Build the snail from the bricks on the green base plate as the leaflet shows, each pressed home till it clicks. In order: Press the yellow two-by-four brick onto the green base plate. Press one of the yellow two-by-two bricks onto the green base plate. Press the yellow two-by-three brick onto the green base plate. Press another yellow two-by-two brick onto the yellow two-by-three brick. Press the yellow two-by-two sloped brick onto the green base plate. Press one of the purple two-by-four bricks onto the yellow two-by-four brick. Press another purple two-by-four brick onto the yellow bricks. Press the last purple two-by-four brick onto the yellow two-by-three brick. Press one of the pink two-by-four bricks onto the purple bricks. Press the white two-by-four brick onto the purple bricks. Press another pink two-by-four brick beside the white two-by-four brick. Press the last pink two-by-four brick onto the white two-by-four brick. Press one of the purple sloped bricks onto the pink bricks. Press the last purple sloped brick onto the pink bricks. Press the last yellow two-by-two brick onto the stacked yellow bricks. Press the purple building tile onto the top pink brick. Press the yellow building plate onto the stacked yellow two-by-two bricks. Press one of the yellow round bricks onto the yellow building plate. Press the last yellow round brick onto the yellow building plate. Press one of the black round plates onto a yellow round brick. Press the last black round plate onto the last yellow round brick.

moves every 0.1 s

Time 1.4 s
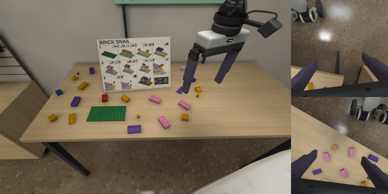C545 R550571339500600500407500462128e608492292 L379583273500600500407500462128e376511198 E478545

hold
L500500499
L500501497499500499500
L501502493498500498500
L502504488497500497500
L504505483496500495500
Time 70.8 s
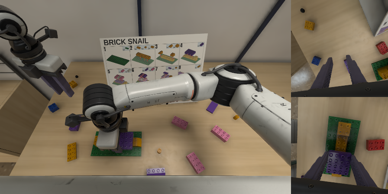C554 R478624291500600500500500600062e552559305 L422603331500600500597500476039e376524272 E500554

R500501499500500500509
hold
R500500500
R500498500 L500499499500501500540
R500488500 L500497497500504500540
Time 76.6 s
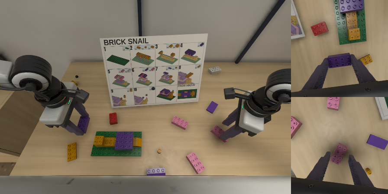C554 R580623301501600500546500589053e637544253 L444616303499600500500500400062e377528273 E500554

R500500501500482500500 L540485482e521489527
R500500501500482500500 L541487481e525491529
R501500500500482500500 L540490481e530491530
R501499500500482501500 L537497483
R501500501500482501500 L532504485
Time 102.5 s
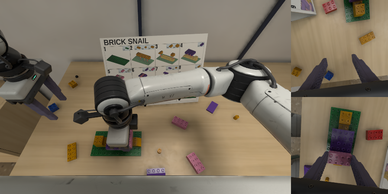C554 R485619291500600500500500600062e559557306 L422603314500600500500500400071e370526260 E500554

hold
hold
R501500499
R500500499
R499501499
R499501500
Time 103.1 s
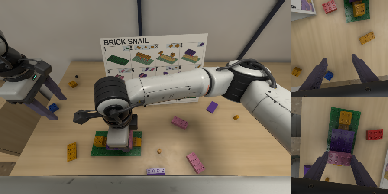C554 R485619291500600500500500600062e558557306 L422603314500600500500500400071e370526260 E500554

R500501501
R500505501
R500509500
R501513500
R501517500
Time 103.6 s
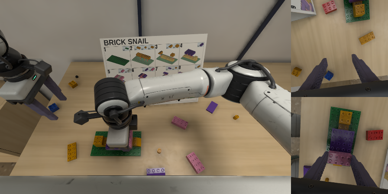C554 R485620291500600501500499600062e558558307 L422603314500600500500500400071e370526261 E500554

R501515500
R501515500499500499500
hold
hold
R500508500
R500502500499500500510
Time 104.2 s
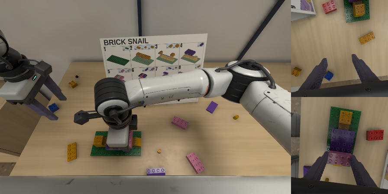C554 R485620291500600500500500600062e558558307 L422603314500600500500500400071e370526261 E500554

R500501500499500500509
hold
hold
hold
hold
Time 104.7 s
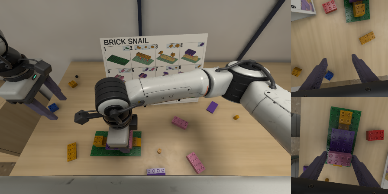C554 R485620291500600500500500600071e559558306 L422603314500600500500500400071e370526260 E500554

R500498499
R501489500
R504479502
R519479508500503501500
R534484514500506502514e541496500
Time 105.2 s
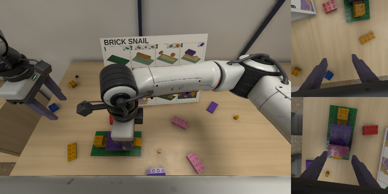C554 R489613293499600500502500600071e563554307 L422603314500600500500500400071e370526260 E500554

R543491518500509504500e553502494
R545496519501511505500
R546498520501512505500
R547500520501512505500
R547501520501511505500
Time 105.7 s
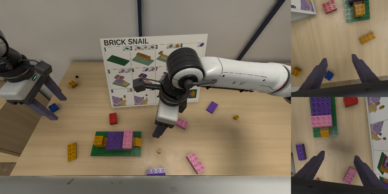C554 R516610304489599503524500597085e594555300 L422603314500600500500500400071e370526260 E500554

R546500520501511505500
R546500520501512505500
R547500520502512505500
R547500521502512505500
R547500521502512504500
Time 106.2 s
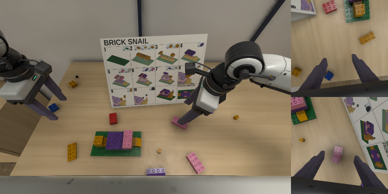C554 R542610316480597510545501589085e621553280 L422603314500600500500500400071e370527260 E500554

R547500521503512504500
R547500521503512505500
R547500522503512504500
R547500523504512504500
R546500525504512504500
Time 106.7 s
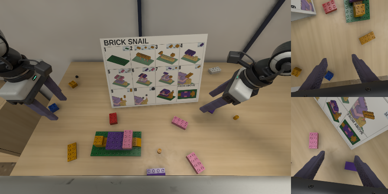C554 R565610326475595519562500578085e634547259 L422603314500600500500500400071e370527260 E500554

R544501528504512504500
R541502532504512504500
R538503536504512504500
R533505541505512503500
R528506545505512503500
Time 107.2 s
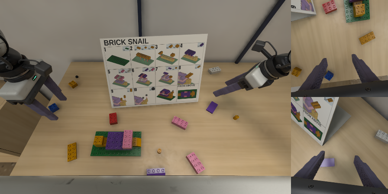C554 R587611345473591532578501563085e636546255 L422603314500600500500500400071e370526260 E500554

R524507548505512503500e492507520
R519507550505512502500
R516507552506512502500
R515508552506512502500
R514509552506512501500
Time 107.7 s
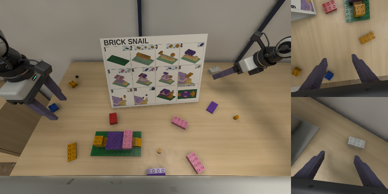C554 R599616375478586546591501542085e629552268 L422603314500600500500500400071e370526260 E500554

R513509551506512501500
R511509545505510501500
R509509537504507500500
R505508526503504500500
R502507516
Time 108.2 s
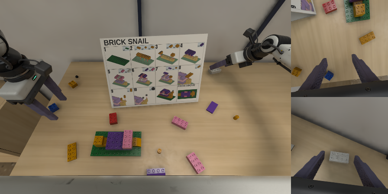C554 R604621394483582554596501529085e617557282 L422603314500600500500500400071e370526260 E500554

R500504508
hold
hold
hold
R500501500
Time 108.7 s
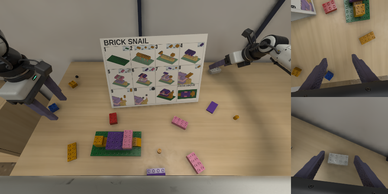C554 R604622395483582555596500529085e616557284 L422603314500600500500500400071e370526260 E500554

hold
R499504500
R498510501
R497514502
R498513503
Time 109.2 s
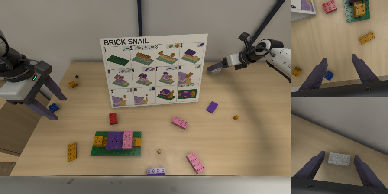C554 R603626396483582555596500530085e614559285 L422603314500600500500500400071e370526260 E500554

R499510503
R499507502
R500504501
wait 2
R500500500500500500460
R500500500500500500460
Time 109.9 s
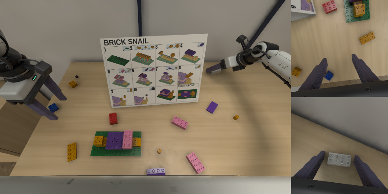C554 R603629397483582555596500529085e612560286 L422603314500600500500500400071e370526260 E500554

R500500500500500500460
hold
R500500500500500500460
R500500500500500500490
R500500500500500500490
R500500500500500500490
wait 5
R500491495
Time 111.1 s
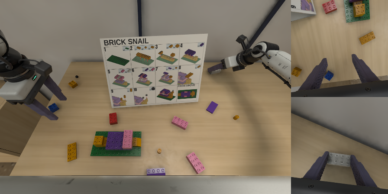C554 R603628397483582555596500529062e612560286 L422603314500600500500500400071e370526260 E500554

R499481487500499500500
R496478473500496500500
R490480461500493500500
R487482454499490500500
R485484451499488501500
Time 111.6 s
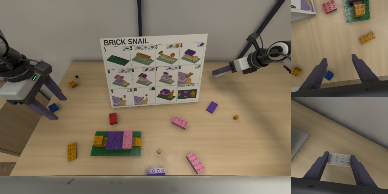C554 R599617378478582553592499540062e626555271 L422603314500600500500500400071e370526260 E500554

R485486449499488501500
R484488449499488501500
R482488450499487501500
R480488451499487501500
R476489453499488501500
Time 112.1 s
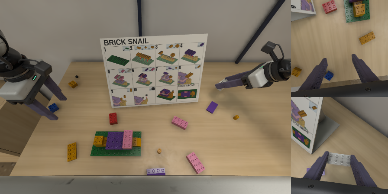C554 R591611353468582547582499557062e637546251 L422603314500600500500500400071e370526260 E500554

R471491456499488501500
R465493459500488500500
R461494463500488500500
R457496468499488501500
R453497472499487501500
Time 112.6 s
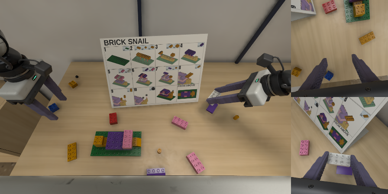C554 R569607331457582538566500575062e639541243 L422603314500600500500500400071e370526260 E500554

R451499476499487500500
R450500479500488500500e495509521
R450499480500489501500e493513523
R450499480500489501500e491515526
R450501479499488500500e488519530
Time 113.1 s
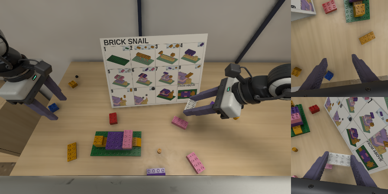C554 R544607320450582528550500587062e636547254 L422603314500600500500500400071e370526260 E500554

R451500480500488500500e485519532
R451500479500488501500
R450499479500488501500
R450500479500489500500
R451500480500489500500
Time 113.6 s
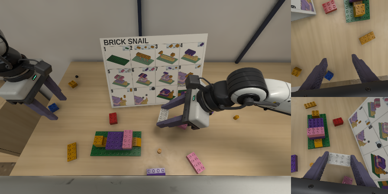C554 R517607308445582516529500596062e624558273 L422603314500600500500500400071e370526260 E500554

R451500480500488500500
R452500480500488500500
R452500479500489501500e458511531
R452500479500489501500e458509528
R456501482500490500500
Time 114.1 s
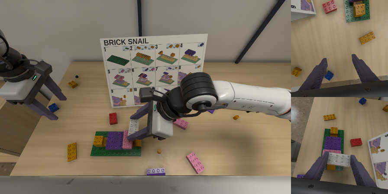C554 R490607297443582504508500600062e602566291 L422603314500600500500500400071e370526260 E500554

R462503484500492500500
R471505488500496501500
R479506491500498501500
R488504495
R496503498
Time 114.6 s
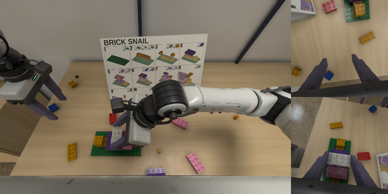C554 R475610291443582499499500600062e587570297 L422603314500600500500500400071e370526260 E500554

hold
hold
hold
R500505501
R501511501
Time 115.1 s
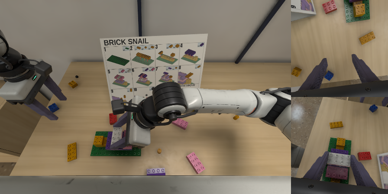C554 R475611291443582499499500600062e587571297 L422603314500600500500500400071e370526260 E500554

R501514500500501500500
R501513500
R501509500
R501505500
R501502500
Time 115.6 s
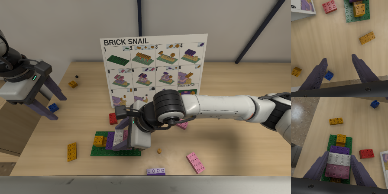C554 R476617291443582500500500600062e588574294 L422603314500600500500500400071e370526260 E500554

R500501501
hold
R499500499
R500500499
R501500499
R501501500
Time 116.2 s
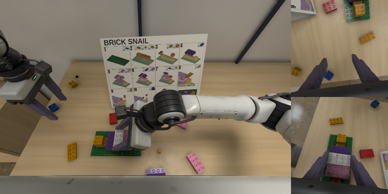C554 R476617291443582500500500600062e589574294 L422603314500600500500500400071e370526260 E500554

R500501501
R500505501
R499509500
R499513500
R499516500
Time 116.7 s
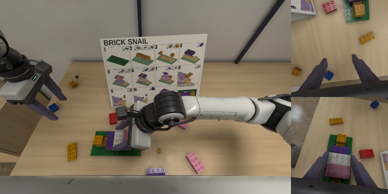C554 R475618291442581500500500600062e589574294 L422603314500600500500500400071e370526261 E500554

R499516500
R499514500
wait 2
R500508500
R500502500500500498510
R500501500
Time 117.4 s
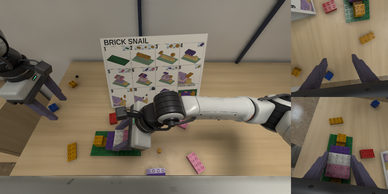C554 R476617291443582500500500600062e589574294 L422603314500600500500500400071e370526260 E500554

hold
hold
hold
hold
R500498500
R500489500
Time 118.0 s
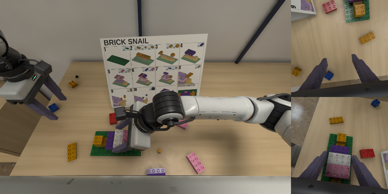C554 R476618291443582500500500600072e588574294 L422603314500600500500500400071e370526260 E500554

R504481499
R519482495500497500500
R535488492500494500513
R544496490499491500500
R548502488499490500500e549485475
